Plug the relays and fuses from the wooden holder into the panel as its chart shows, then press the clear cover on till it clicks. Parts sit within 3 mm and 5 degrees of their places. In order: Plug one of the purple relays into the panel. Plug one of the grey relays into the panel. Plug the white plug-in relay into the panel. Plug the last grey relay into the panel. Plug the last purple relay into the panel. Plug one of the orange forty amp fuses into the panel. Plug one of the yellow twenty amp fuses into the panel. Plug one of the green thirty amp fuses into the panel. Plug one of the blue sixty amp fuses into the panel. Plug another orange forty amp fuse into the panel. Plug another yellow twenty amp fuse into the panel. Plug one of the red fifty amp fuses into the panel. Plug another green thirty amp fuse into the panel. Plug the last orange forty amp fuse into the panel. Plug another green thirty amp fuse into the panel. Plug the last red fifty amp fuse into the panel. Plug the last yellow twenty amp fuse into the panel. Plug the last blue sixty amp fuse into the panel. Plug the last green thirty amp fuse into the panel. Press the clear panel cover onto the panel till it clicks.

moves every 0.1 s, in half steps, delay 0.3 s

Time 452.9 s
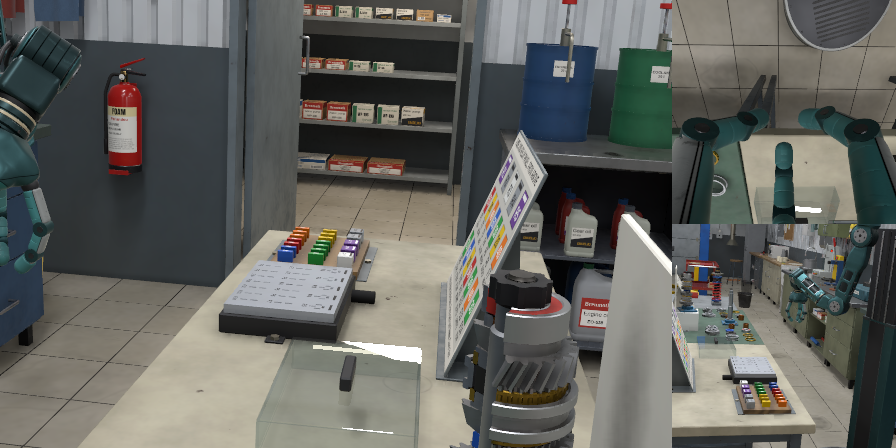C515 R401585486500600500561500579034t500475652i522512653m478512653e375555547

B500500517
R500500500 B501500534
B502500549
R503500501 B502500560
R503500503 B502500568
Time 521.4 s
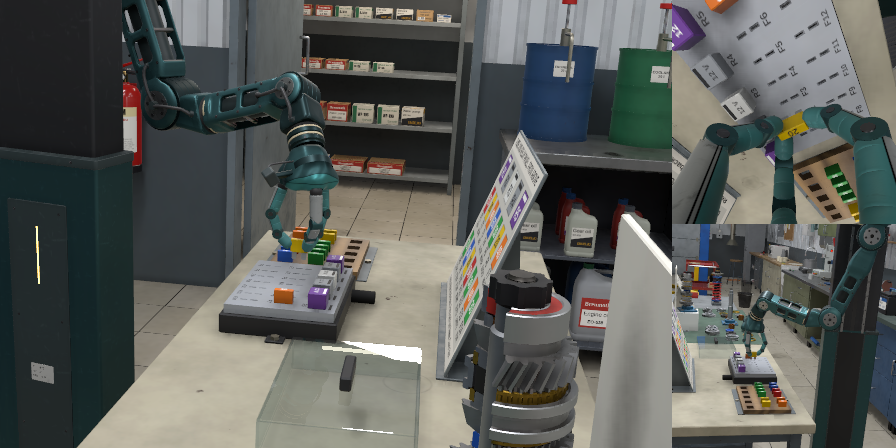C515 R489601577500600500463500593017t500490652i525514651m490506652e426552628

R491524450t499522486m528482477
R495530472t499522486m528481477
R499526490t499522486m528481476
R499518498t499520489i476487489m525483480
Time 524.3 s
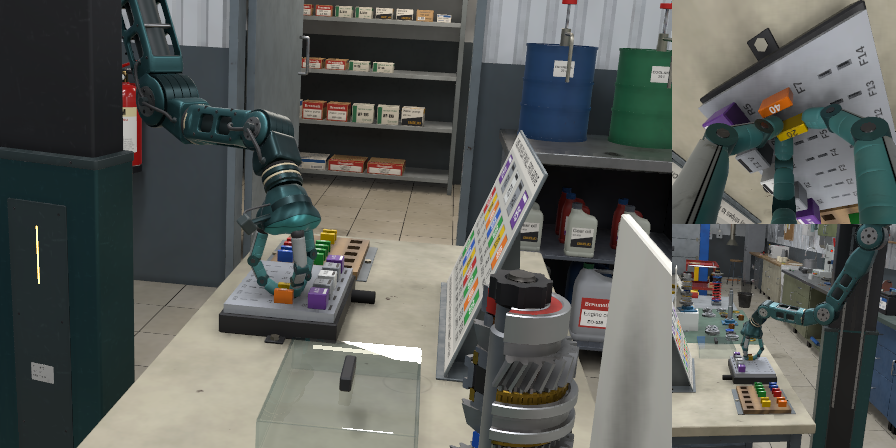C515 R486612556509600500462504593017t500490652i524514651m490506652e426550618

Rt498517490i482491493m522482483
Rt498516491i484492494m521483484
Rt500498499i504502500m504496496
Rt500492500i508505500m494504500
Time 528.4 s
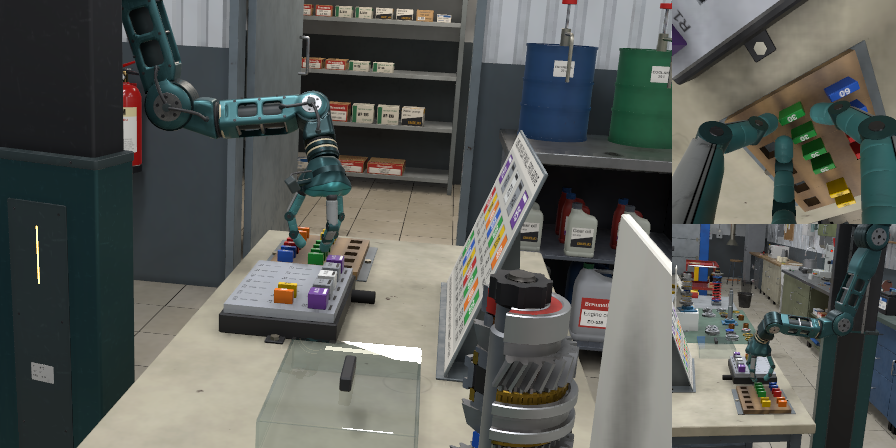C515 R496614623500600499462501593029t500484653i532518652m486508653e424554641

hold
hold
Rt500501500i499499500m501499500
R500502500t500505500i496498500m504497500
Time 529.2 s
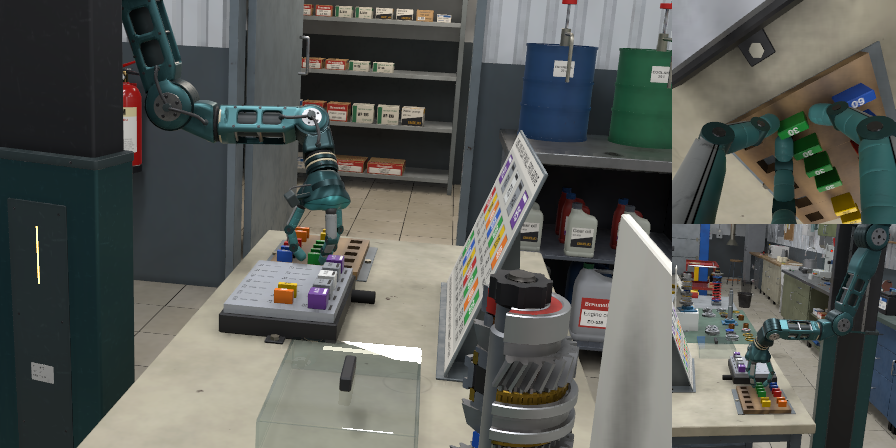C515 R496619623500600499462501593024t500487653i530517652m488507653e424554641

R499494503t500510495i490494496m513493493
R499484503t500519491i481489491m523487486
R500468500t500518491i481489491m523486485
R501454496
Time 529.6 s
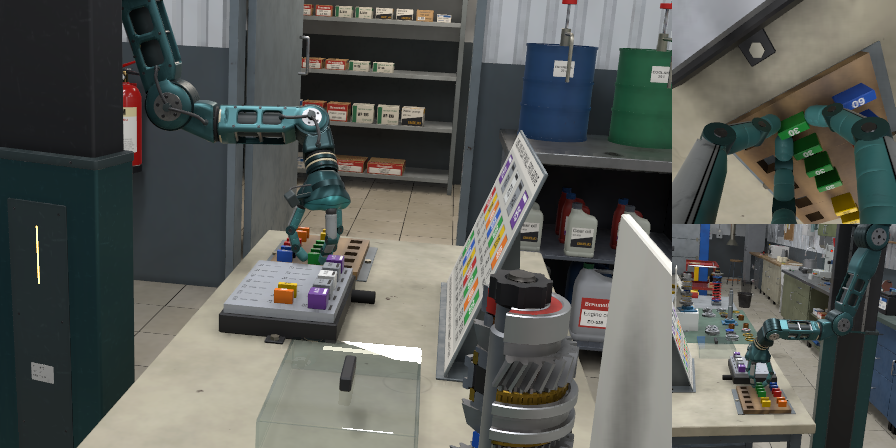C515 R496619623500600499462501593022t500487652i526515653m488507653e424554641

R497442484i483490492
R495436466
R491446436t500518490i482489491m523486483
R486464408t500517491i483490492m522486485
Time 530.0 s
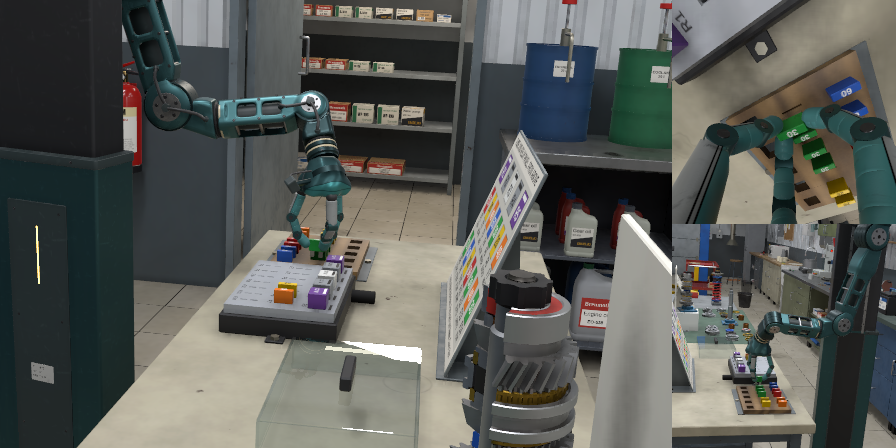C515 R496611623500600499462501593017t500490652i524514651m490506653e423554641

R483482394m522486485
R484494391m522486485
R483500389m522486485
R482500390t500518490i482490492m523485484
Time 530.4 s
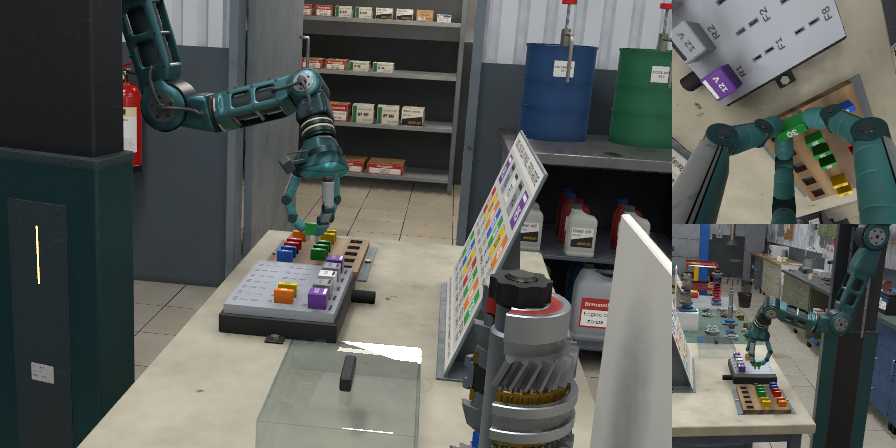C515 R494601607500600500462500593017t500490652i524514651m490506653e423554638

R483500394t499520489i479488490m525483481
R485500400t499522487i476486488m528482478
R487506413t499523486i475486487m529481477
R488514428t499523486m529481477
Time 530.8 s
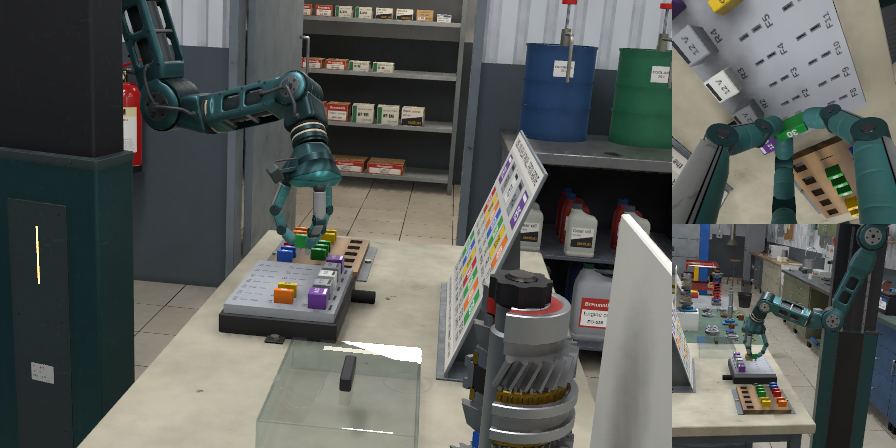C515 R490601584500600500462500593017t500490652i524514651m490506653e425553630

R492524452t499523486m529481477
R495530474t499523486m528481477
R497526491t499523486m528481477
R499518496t499518490i482490492m522484483
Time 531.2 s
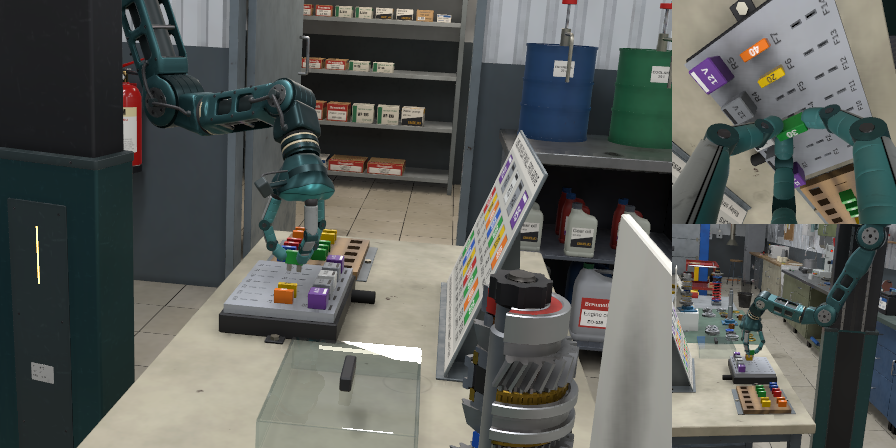C515 R488603566500600500462500593016t500490652i524514651m490506653e428550622

Rt499517491i484491493m521484485
Rt499517491m521484485
Rt499517491m521484485
Rt499517490m521484484
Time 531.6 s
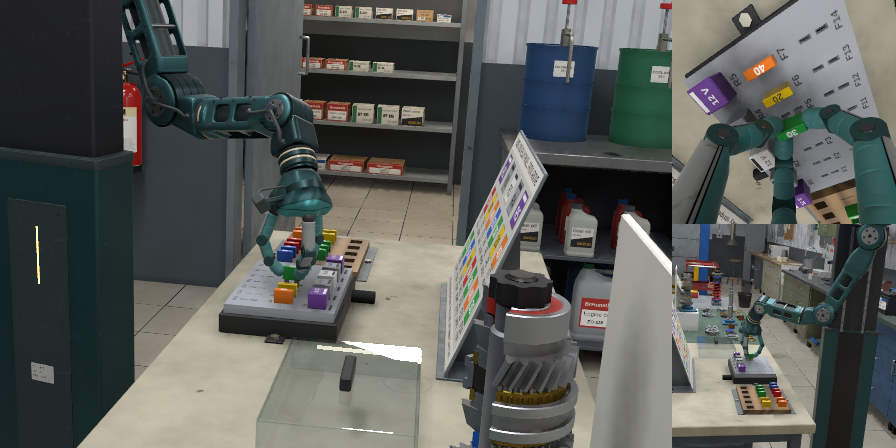C515 R487608564500600500462500593017t500490652i524514651m490506653e428550620

Rt499517490m521483484
R497502503502500493500t499517490m521483484
R494504502502498487500t499517491m521483484
R494508502501498489500t499517491m521483484
R498512501t499517491m521483484
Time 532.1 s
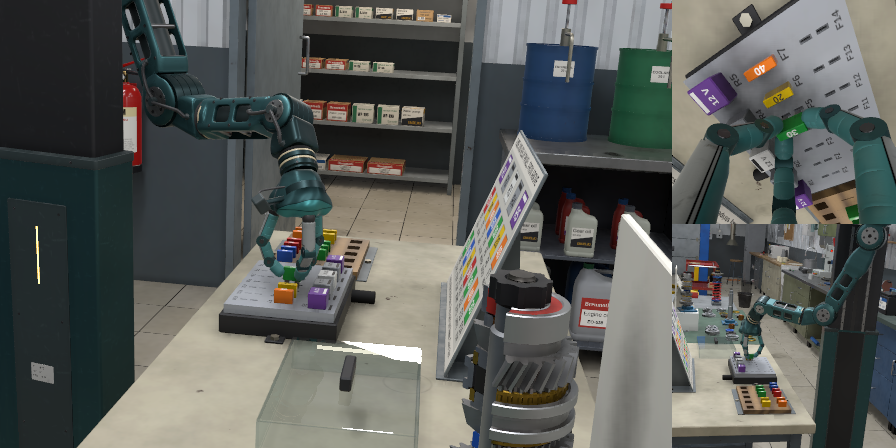C515 R487608564501600500462501593017t500490652i524514651m490506653e428550621

R500514500t499517491m521483484
R500512500t499517491i484491493m521483484
R498514501499500498500t499519489i481490491m523481481
R498516501501500496500t499521487i478488489m526480478
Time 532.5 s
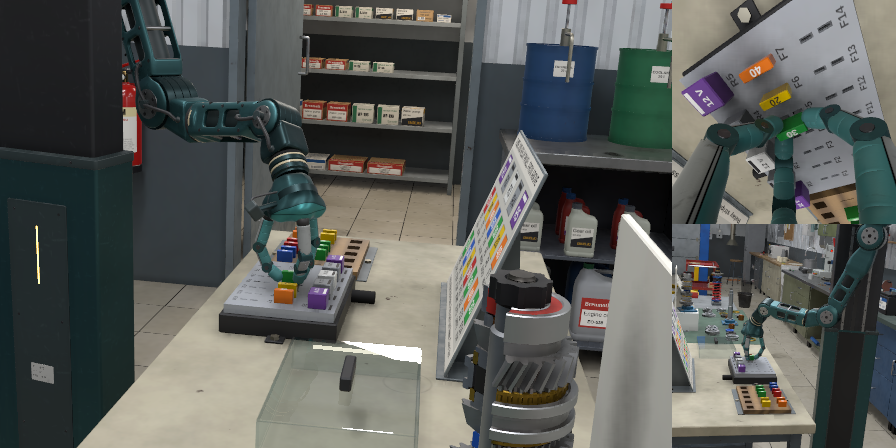C515 R487610564507600500462502592017t500490652i524514651m490506653e425551622

R498516501501500496500t499524485i476487487m528479475
R499518503501500496500t498523485i476487488m528479475
R499520503499500496500t498523486i477487489m527479477
R497522503501502496500t498523486i477488489m527479477
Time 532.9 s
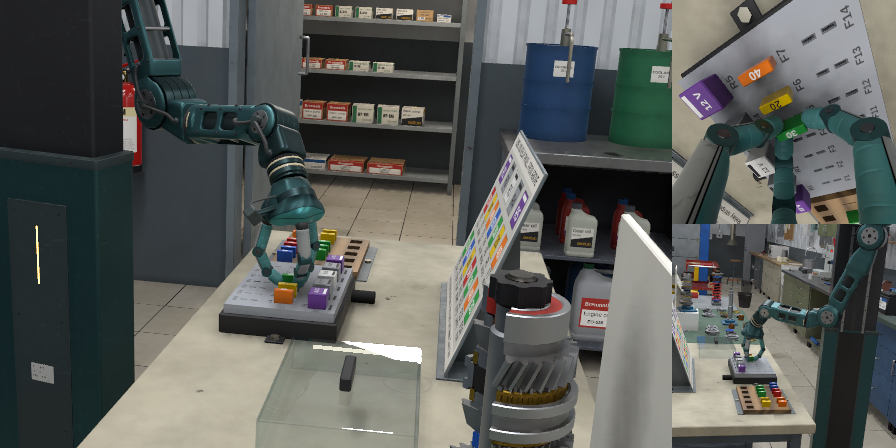C515 R487611564509600500462503592016t500490652i524514651m490506652e424552622

R499522503t498523486i477488489m527479477
R501518502500500500500t498523486i477488489m527479477
R499510503501500502500t498523486i478488490m527479477
R499506503501500504500t498523486i478488490m527479477
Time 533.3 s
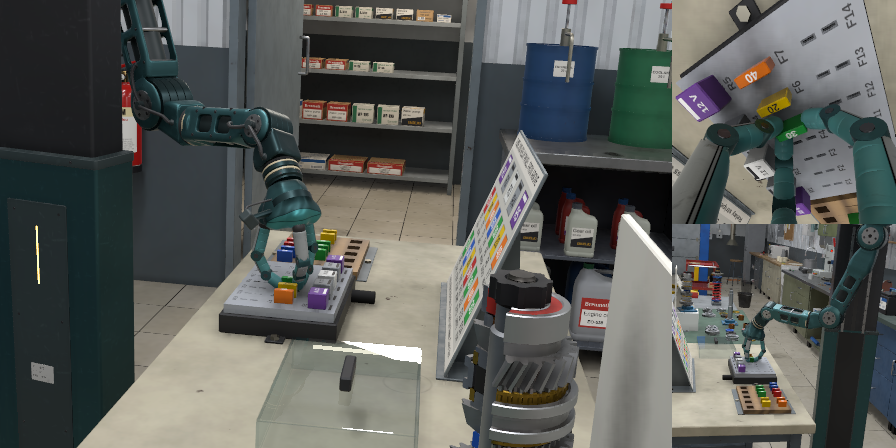C515 R486612564513599499462505592016t500490652i524514650m490506652e423552623

R501502502502500506500t498523485i478488490m527478476
R501500502502500506500t498523485i478488490m527478476
Rt498523486i478488490m527478477
Rt498523486i478488490m527478476
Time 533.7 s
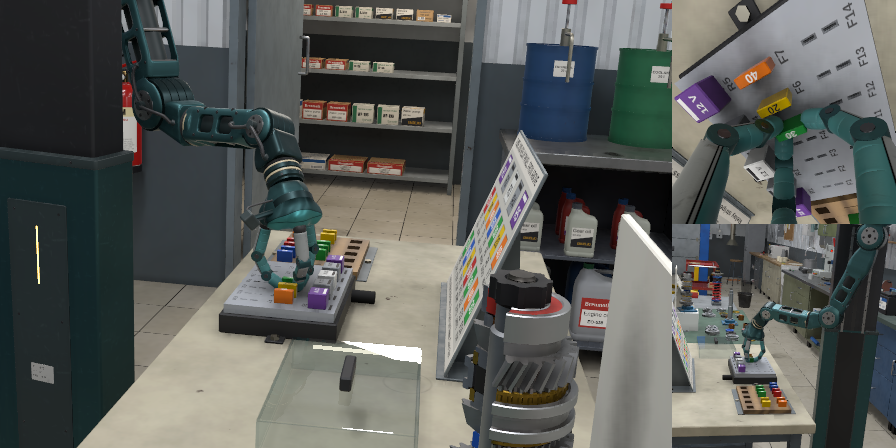C515 R487612564511599500462505592016t500490652i524514650m490506652e423552623

Rt498521488i481490492m525479479
Rt498523486i478489490m528478475
Rt499505496i498499498m512489491
Rt500492500i507504500m494504500
Rt500491499i507504499
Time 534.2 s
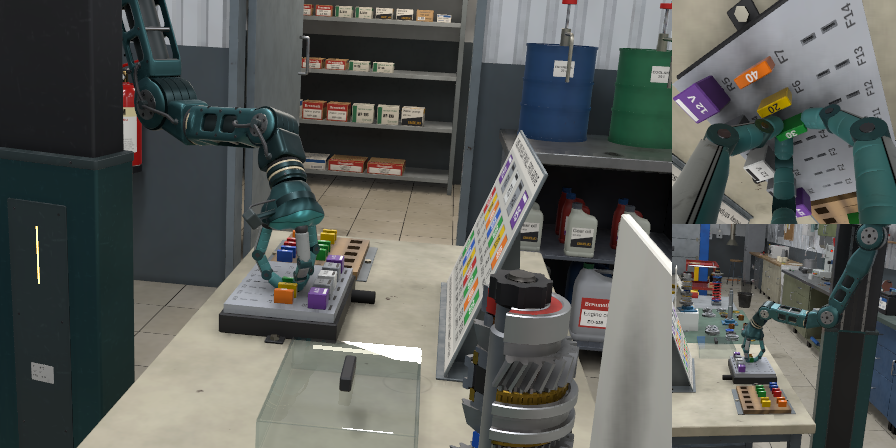C515 R487612564509600500462503592016t500490652i524514651m490506652e424552622

Rt500490500i507504499m494504500
Rt500494500i506503500m497502500
Rt500500502i502501501m501499501
Rt500507502
Rt500507502m503498500
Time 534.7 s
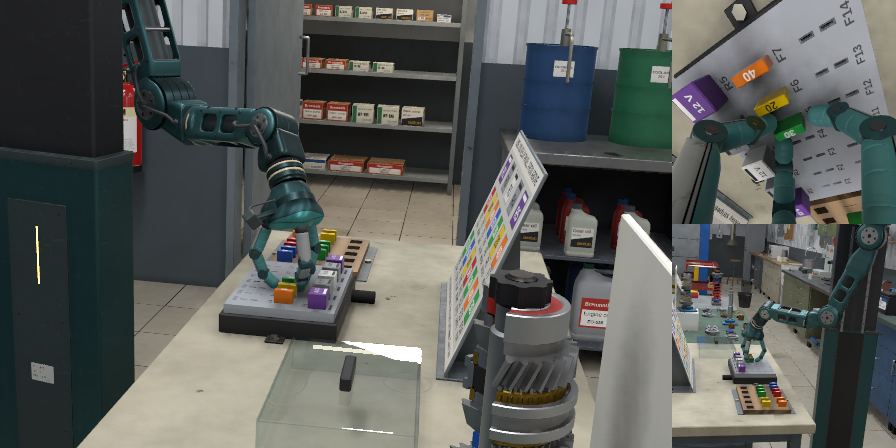C515 R487613564509600500462503592031t500482651i530517650m485509652e424552622

Rt500508501
Rt500509499
Rt500507498
Rt500504496i499500500
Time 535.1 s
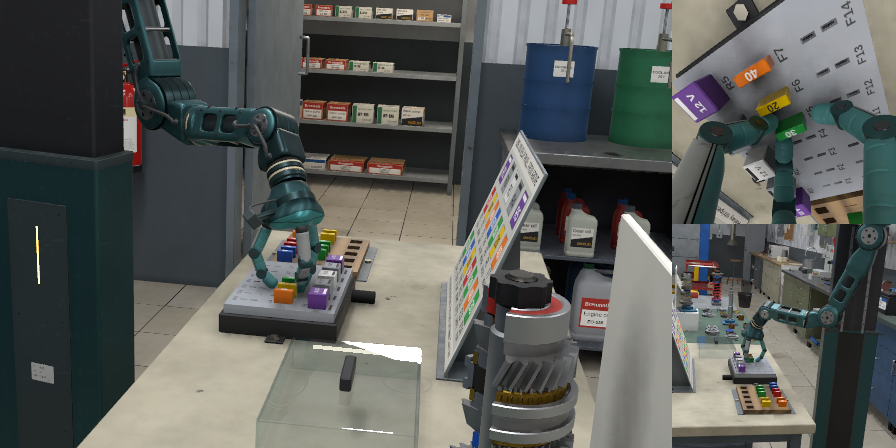C515 R487612564509600500462503592029t500485653i532519651m486508653e424552622

Rt500495498
R499498503t500492498
R501490502t500492498
R500480500t500494498
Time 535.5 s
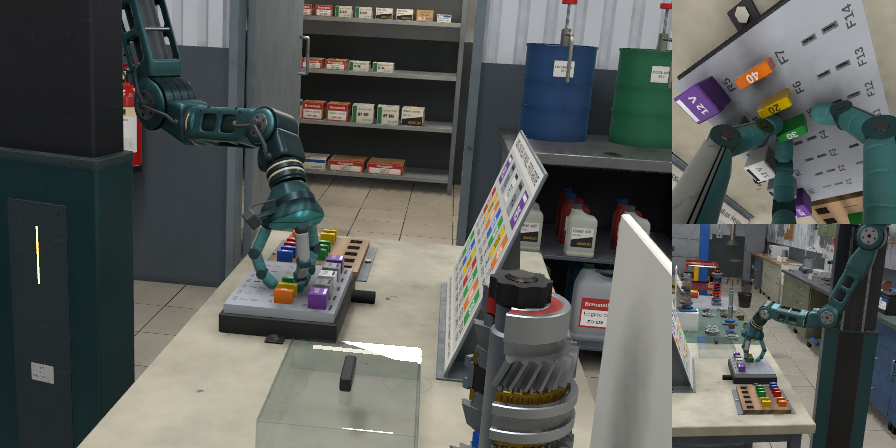C515 R487612564509600500462503592026t500489653i532519651m486508653e424552622

R499468503t500499500
R499474503t500503502i500500501
hold
Ri500500501m499500500
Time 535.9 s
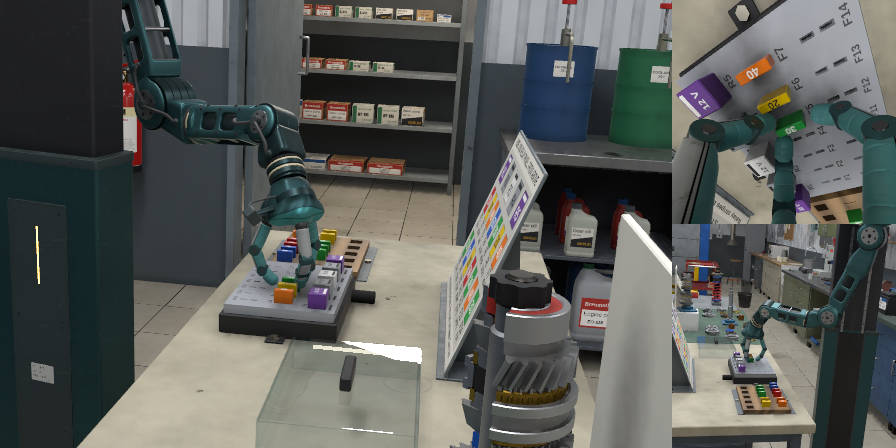C515 R487610564509600500462503592031t500481650i532518651m487508652e424552622

hold
R500494500
R500486500
R499478509
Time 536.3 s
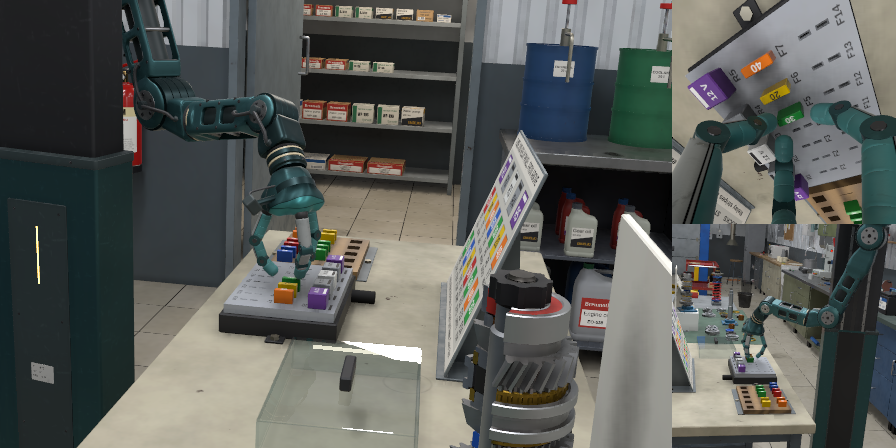C515 R487607565509600500462503592029t500484652i532518652m487508652e424552623

R498474520
R496480544
R495490572501500502500
R494498593499500504500
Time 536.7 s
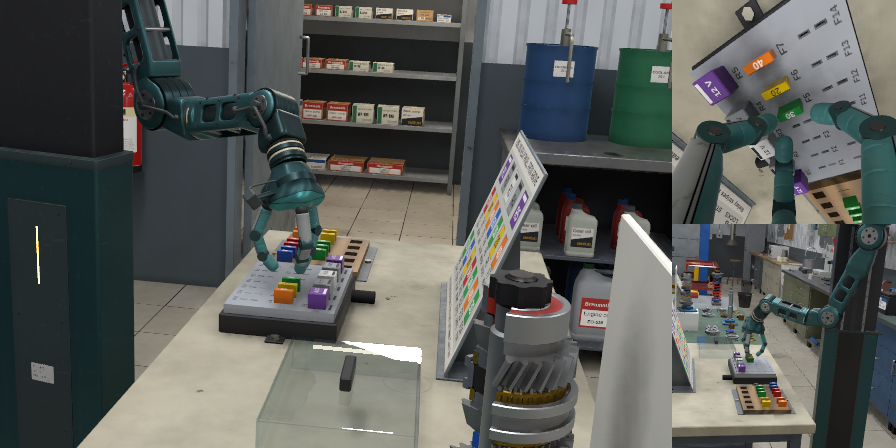C515 R487604565509600500462503592029t500484652i532518652m486508652e424552623

R492500602500500506500
R493500604
R494500606502500506500
R494502606502502506500
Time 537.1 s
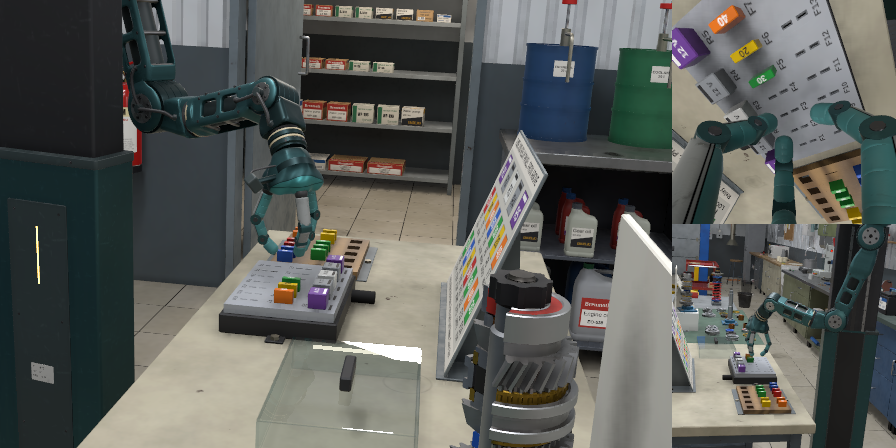C515 R485602579508600500462503592029t500484652i532518652m486508652e419555630

R493502604502502506500
R492504600502500506500
R494510593
R495526573501500504500
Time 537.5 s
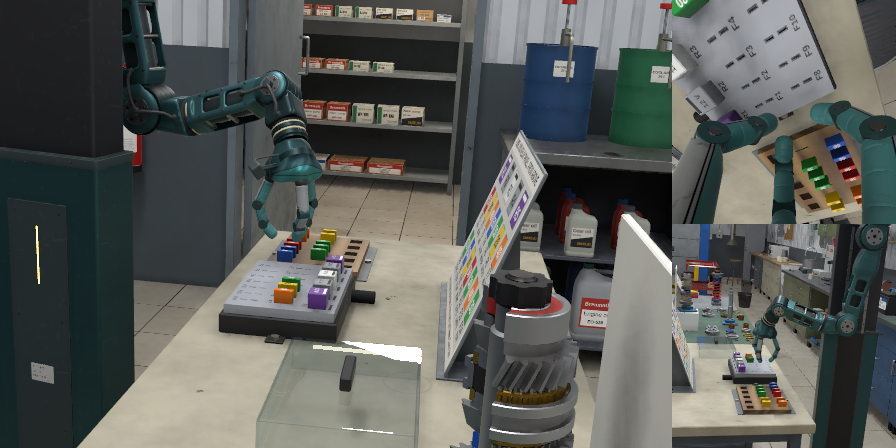C515 R484602602504600499462502593029t500484652i532518652m486508652e413556638

R497542552
R498552530
R500552513503500501500
R501544502
